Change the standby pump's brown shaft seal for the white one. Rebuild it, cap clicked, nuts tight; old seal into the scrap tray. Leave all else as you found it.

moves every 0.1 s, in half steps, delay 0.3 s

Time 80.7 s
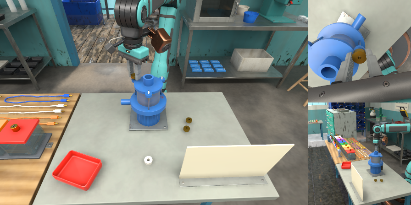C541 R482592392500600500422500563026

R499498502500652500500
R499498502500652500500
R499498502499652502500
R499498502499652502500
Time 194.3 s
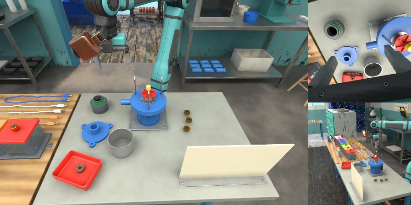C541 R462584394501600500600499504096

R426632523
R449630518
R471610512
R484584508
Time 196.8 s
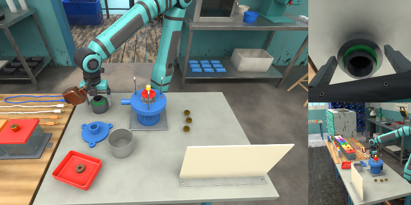C541 R436638401500600500600500504096

hold
R501488503500502500500
R501472503500504500500
R502440501499510502500
R504406500497520501500
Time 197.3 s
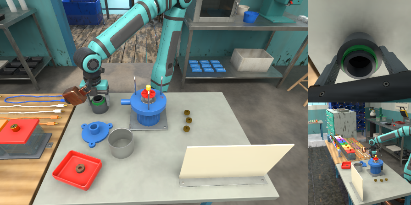C541 R436638401500600500600500504078

R513376499499530502500
R523358496500538500500
R533352492500542500500
R546350489500544500500
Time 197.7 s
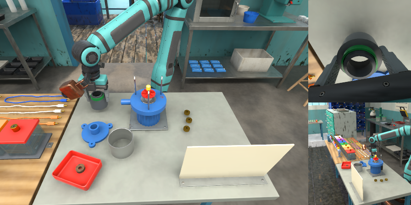C541 R436628401500600500600500498078

R558356485500544500500
R574360483501542498500
R586370479499542497500
R600382476499542497500
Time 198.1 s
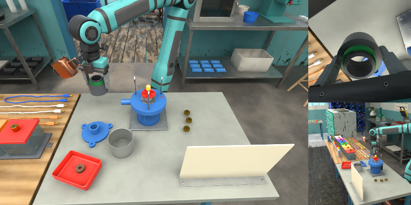C541 R442606399499600500597501475078

R614396471498544499500
R625412469500544500500
R633430466500542500500
R640450464501542498500
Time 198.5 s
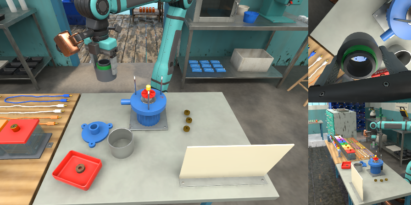C541 R455585396499600500588500453078

R640474464499540497500
R635502465499540497500
R616530470499536497500
R584558478499534497500
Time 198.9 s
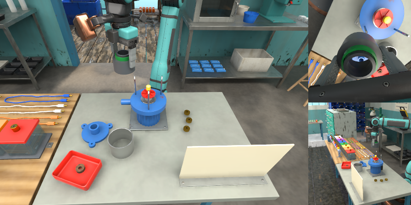C541 R476575390498600500575501434078

R553572487501528498500
R526570494501522498500
R512556498
R504534500
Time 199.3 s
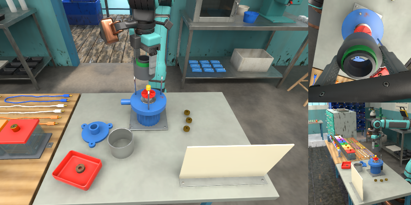C541 R493579385499600500560501420078

R502514501498502499500
hold
hold
hold
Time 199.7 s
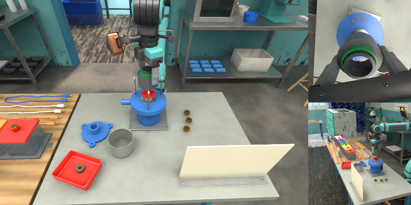C541 R496588385500600501554501416078

R499510502
R499524502
R499542502
R501552503
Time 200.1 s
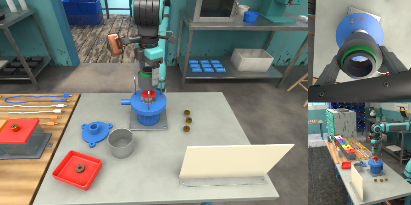C541 R496588385500600500554500416078

R501560503
R501562503
R499556502
R499546502
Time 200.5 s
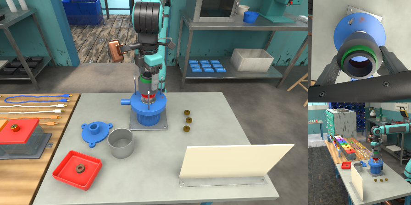C541 R496595385500600500554500416078

R499536502
R499528502
R499518502
hold
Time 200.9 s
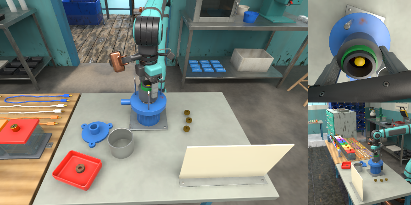C541 R496604385500600500554500416078

hold
hold
R502500501500500500518
hold
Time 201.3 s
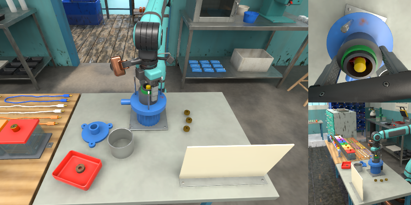C541 R495607385500600500554500416078

hold
R499496502
R499480502
R499460502
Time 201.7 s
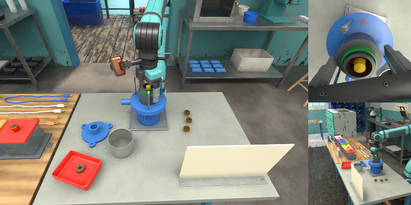C541 R496607385500600500554500416096

R499434502
R499414502500496500500
R499396502500484500500
R500388500500472500500
R494396493500466500500
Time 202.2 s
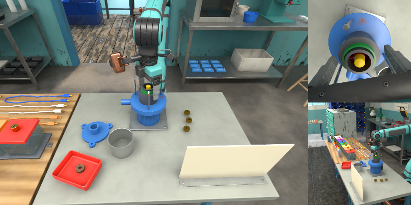C541 R496603385500600500554500416096

R488418482500466500500
R474454459500466500500
R459488436500462500514
R444526410500454500500
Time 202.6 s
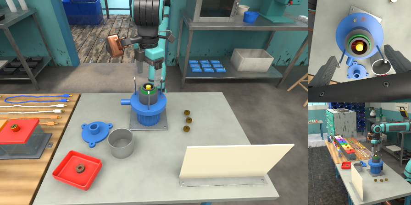C541 R495586385500600500563500422096

R435558395500446500500
R431584389500440500500
R430600391499438502500
R432614397499438502500
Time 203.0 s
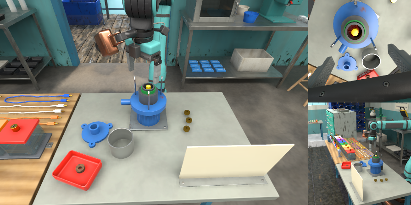C541 R491581378500600500575500434110

R438622403497438501500
R447624418498440499500
R458620433498446499500
R472600458499456502500
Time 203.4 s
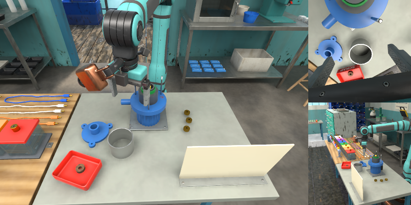C541 R481594360500600500592500462110

R484576476497468501500
R493544491
R499522497
hold
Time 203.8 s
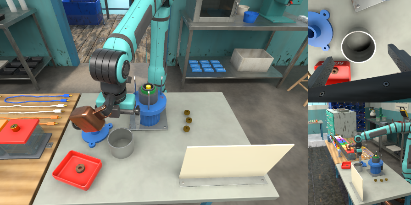C541 R472615346500600500600500496110

R502500501500498500500
hold
hold
R501498503
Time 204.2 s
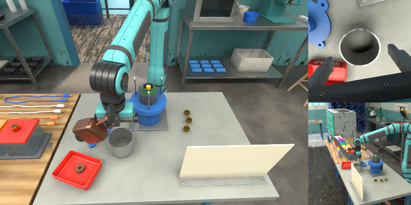C541 R471621345500600499600500504110

R501506503
R501518503
R501534503
R499544502
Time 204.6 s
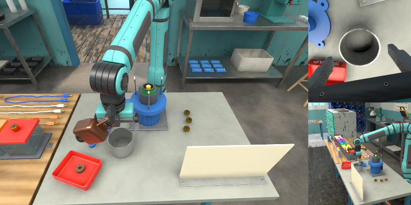C541 R471621345500600500600500504110

R499548502
R499546502
R501536503
R502522501
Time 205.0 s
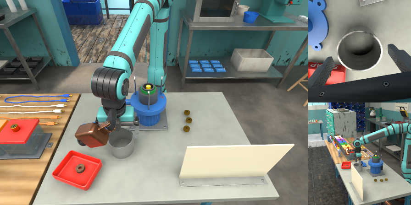C541 R471626345500600500600500504110

hold
hold
hold
hold
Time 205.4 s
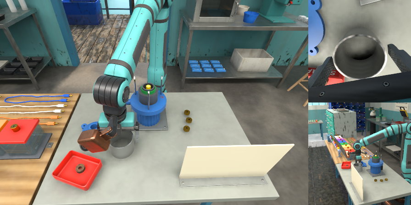C541 R471632345500600500600500504110

R501498503500500500474
hold
hold
hold
R501488503
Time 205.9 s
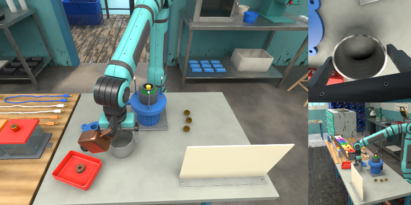C541 R471633345500600500600500504095

R501470503
R501440503
R502406505
R505374509
R509356515
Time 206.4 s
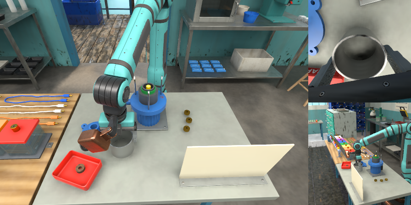C541 R471631345500600500600500504094

R514346523
R519346532
R526350543
R532354554
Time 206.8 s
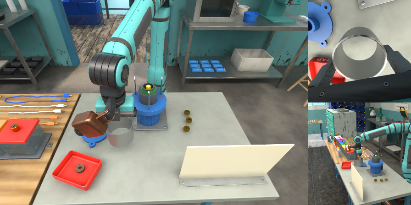C541 R472616346500600500600500504094

R540364566
R548372578
R559390593
R566410607
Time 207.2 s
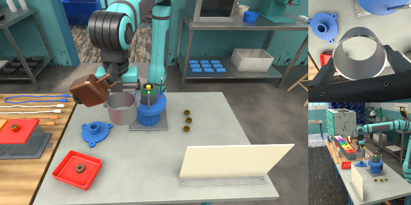C541 R476590353500600500600500504094

R570440615
R571472616
R561508603
R549542581
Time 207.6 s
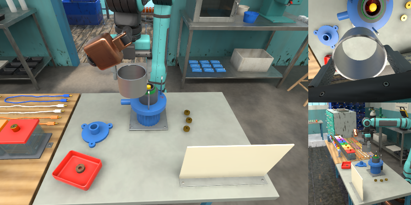C541 R485573367500600500600500504094

R532560554
R518562531
R507546514
R503524508
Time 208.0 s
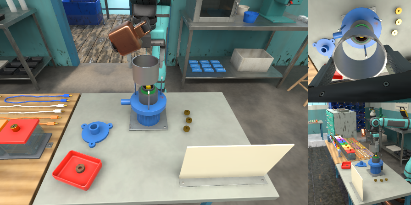C541 R494575382500600500600500504094

R501508503
hold
hold
hold
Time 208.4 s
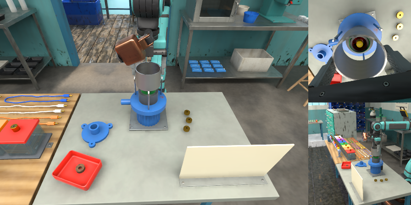C541 R496583385500600500600500504094

R499508502
R499522502
R499538502
R501550503
R501556503
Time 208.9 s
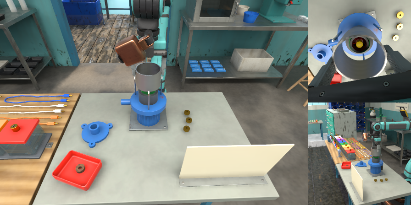C541 R496583385500600500600500504094

R501560503
R499552502
R499544502
R499534502
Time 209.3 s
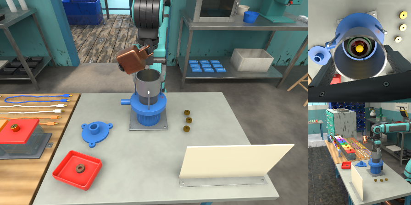C541 R496591385500600500600500504094

R499526502
hold
R501506503
hold
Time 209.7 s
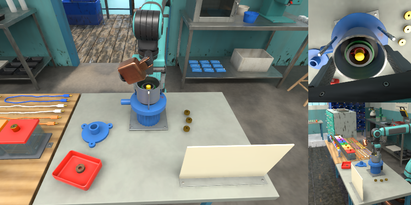C541 R496599385500600500600500504094

hold
hold
R499498502500500500516
hold
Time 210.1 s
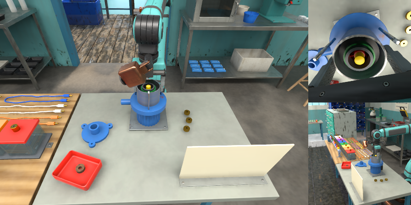C541 R496602385500600500600500504094

hold
R499496502
R499482502
R499460502
R499432502
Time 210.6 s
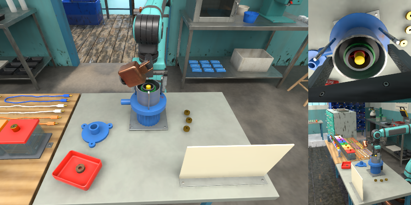C541 R496602385500600500600500504110

R499412502
R492408499
R481420494
R457448484
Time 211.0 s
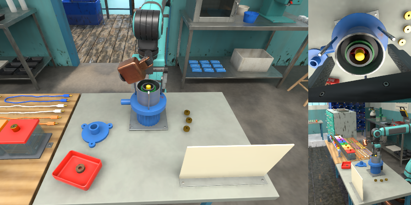C541 R496597385500600500600500504110

R432478476500502500460
R402514464500500500460
R382544456500500500460
R371568451499500502470
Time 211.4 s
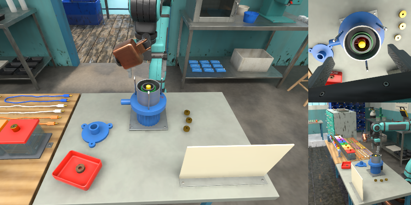C541 R494585384500600500600500504110

R366584452
R367596454501500503500
R371604456
R377612456
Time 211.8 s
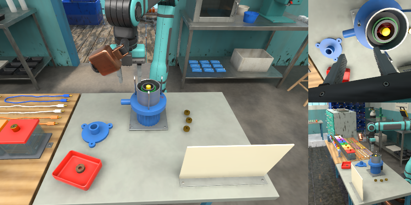C541 R477589377501600500600499504054

R385616459
R400620465
R416616472
R441596480
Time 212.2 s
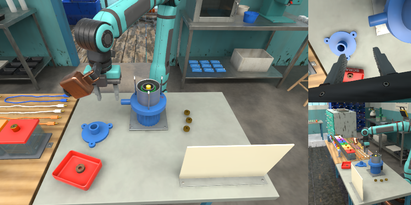C541 R456604370501600500600499504054

R466574488
R484544496
hold
hold
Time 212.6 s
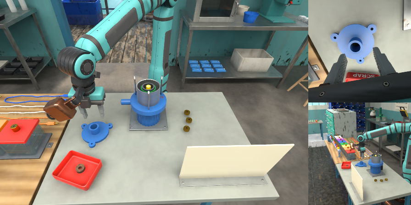C541 R442623364500600500600500504054

hold
hold
R502514501
R502528501
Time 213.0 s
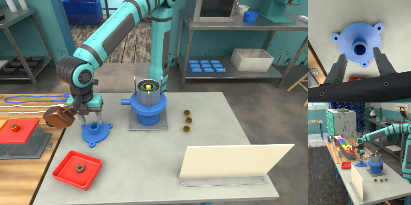C541 R440628364500600500600500504054

R502544501
R500550500
R499550502
R501546503
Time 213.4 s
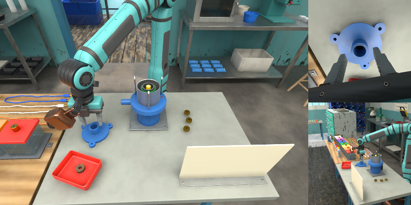C541 R440631364500600500600500504054

R501530503
hold
hold
hold
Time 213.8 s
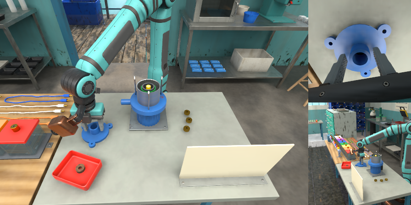C541 R440639363500600500600500504054

hold
R502498501498500499476
hold
hold
hold
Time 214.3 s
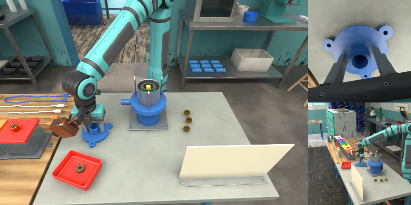C541 R440641364500600500600500504054

R501488503
R501470503
R503440503
R506404502
R513374505
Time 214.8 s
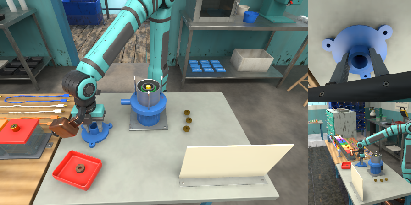C541 R440641364500600500600500504040

R519354508
R530348512
R539346516
R554352522
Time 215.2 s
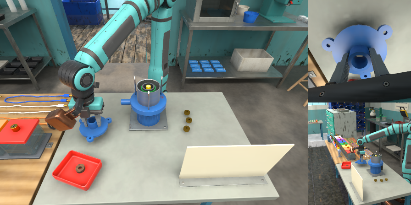C541 R440629364500600499600500504040

R567358527
R583370534
R600384541
R615402545
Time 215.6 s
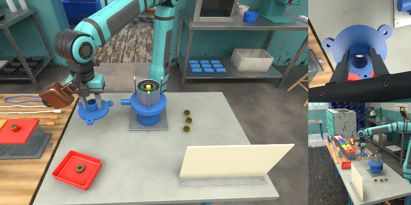C541 R446606366500600499600500504040

R627422550
R636444554
R641468556
R640490555
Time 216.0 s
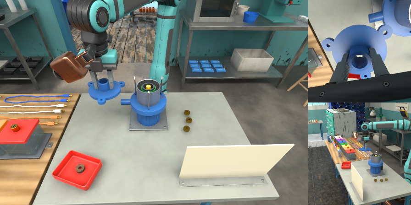C541 R460587371500600500600500504040

R627508550
R602520542
R570528529
R541528517
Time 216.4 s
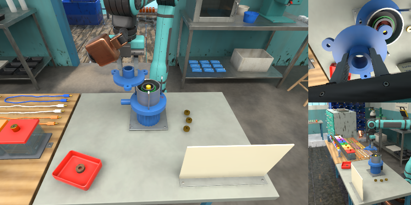C541 R481580379499600499600501504040

hold
hold
hold
R501498503
